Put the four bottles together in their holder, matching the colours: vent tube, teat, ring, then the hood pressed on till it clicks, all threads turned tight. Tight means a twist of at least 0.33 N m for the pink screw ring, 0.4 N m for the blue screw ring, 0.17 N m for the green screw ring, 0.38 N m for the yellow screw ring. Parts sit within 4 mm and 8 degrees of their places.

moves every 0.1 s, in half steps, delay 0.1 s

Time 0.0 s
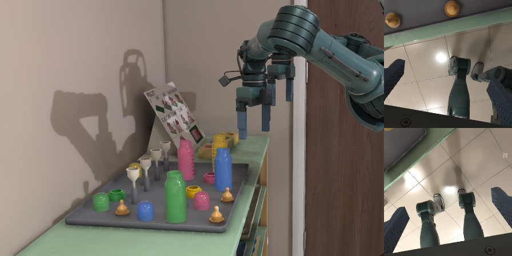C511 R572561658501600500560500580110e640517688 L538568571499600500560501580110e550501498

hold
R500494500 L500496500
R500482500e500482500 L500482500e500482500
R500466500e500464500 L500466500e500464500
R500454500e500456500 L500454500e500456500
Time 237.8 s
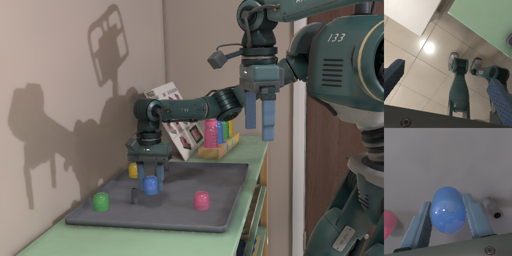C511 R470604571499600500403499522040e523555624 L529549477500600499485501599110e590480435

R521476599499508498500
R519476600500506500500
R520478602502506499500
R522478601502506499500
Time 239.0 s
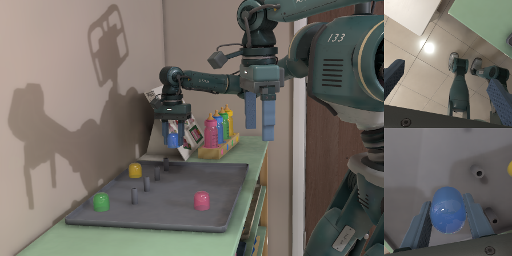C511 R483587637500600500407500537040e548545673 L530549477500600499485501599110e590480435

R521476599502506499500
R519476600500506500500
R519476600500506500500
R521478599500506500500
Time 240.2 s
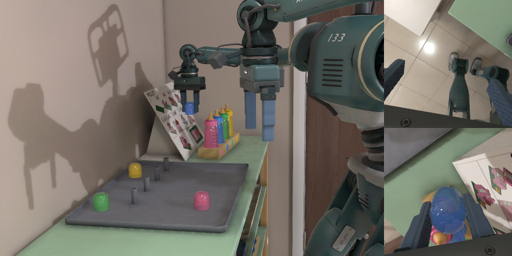C511 R496572704500600500414500551040e569524688 L530549477500600499485501599110e590480435

R515492572
R511496551502502499500
R507498529502502499500
R502500512
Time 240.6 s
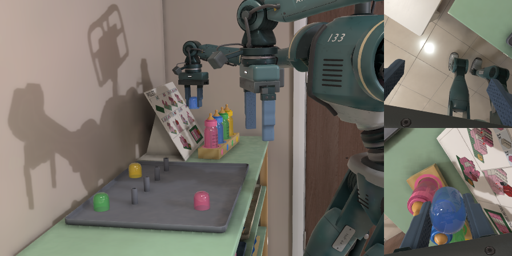C511 R499570719500600500416501554040e565525687 L530549477500600499485501599110e590480435

hold
hold
hold
B500500495
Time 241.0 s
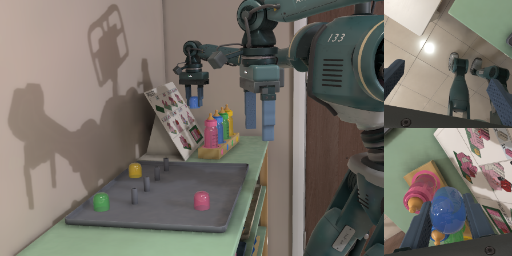C511 R499569721500600500416500554040e565526686 L529549477500600499485501599110e590480435

B500499481
B499499465
B499499457
B500499463
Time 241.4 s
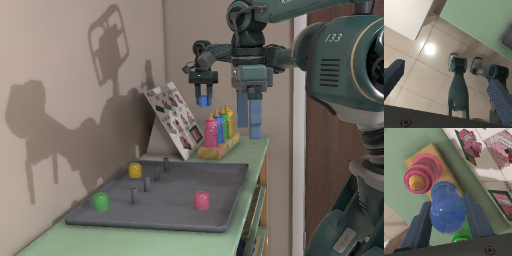C511 R511570729501600500420500560040e572526689 L524549484500600499493501600110e583480436

B500500478
hold
hold
hold
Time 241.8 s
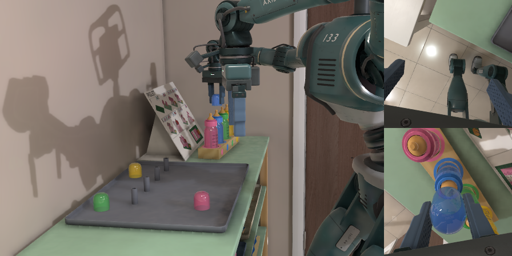C511 R521569734500600500424500565040e582526692 L520549489500600499498501600110e574480439

hold
hold
hold
R501520502
R501540504
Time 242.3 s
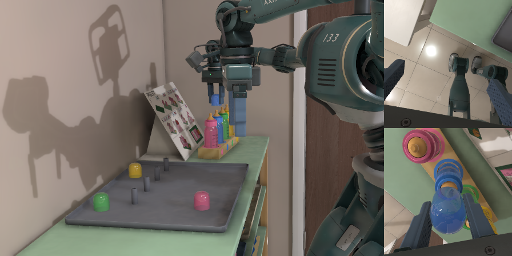C511 R521570734500600500424500565040e582526692 L520549489500600499498501600110e575480439

R501544504
R499536503
R498528501
R499518498
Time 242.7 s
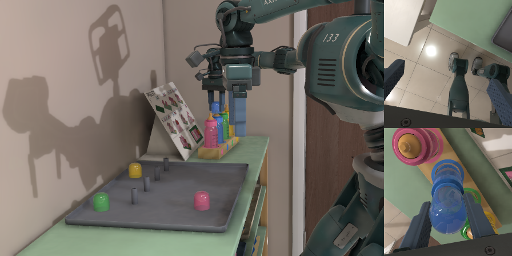C511 R521578735500600500424501565041e582527691 L520549489500600499498501600110e575480439

hold
hold
hold
R501506502500500500490
R501512502
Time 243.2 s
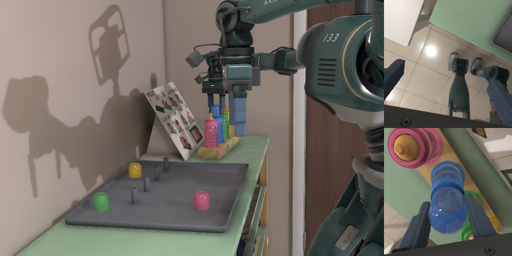C511 R521580735500600500424500565043e582528692 L520549489500600499498501600110e575480439

R500518500
R501524502
R501530502
R501534502
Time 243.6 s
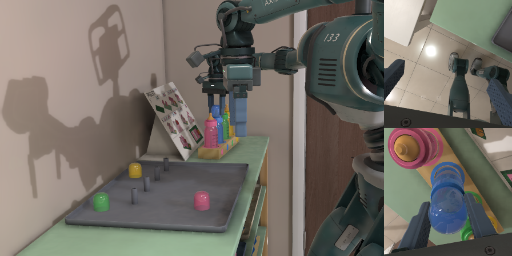C511 R521580735499600500424499565043e582528692 L520549488500600500498500600110e575480439

R501536502
hold
hold
R501542502
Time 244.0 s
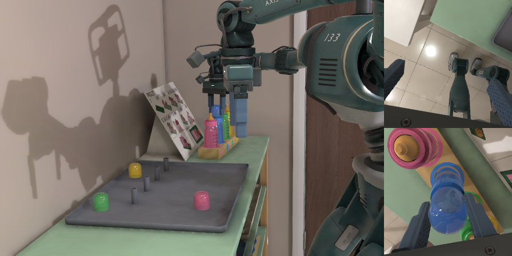C511 R521581735498600500424499565043e583528692 L520549488500600500498500600110e575480439

R501550502
hold
hold
hold
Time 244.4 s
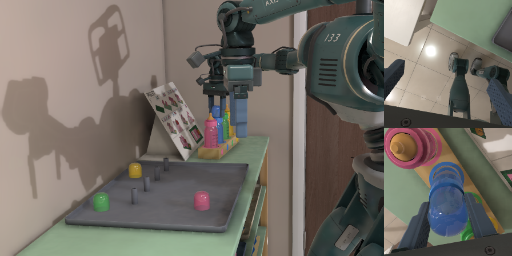C511 R521582735498600500424499565043e583528691 L520549488500600500498500600110e575480439

R498520501
R498504501500500496517
R498500501
hold
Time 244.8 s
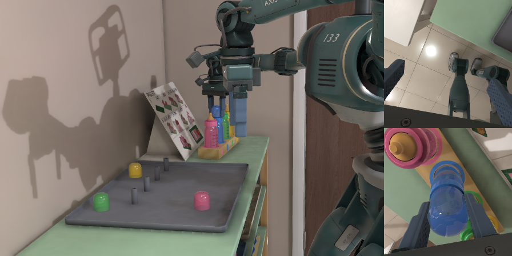C511 R521582735501600501424500565043e582528691 L520549489500600499498501600110e575480439

hold
R500496500
R500484500
R500468500
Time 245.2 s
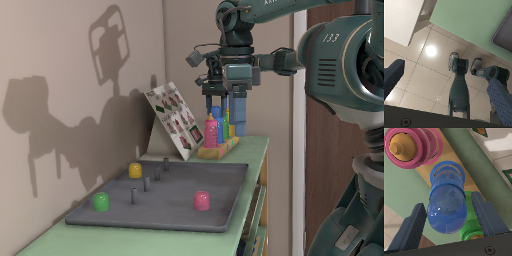C511 R521582735501600500424501565060e582528691 L520548489500600499498501600110e575480439

R500462500
R500462500
R499464498
R500466500
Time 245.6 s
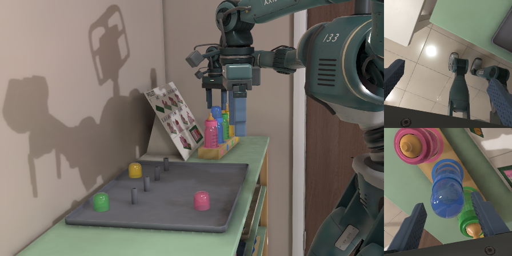C511 R521574735501600500424500565060e582527692 L520549489500600499498501600110e575480439

R500478500
hold
hold
R500502500500500500480
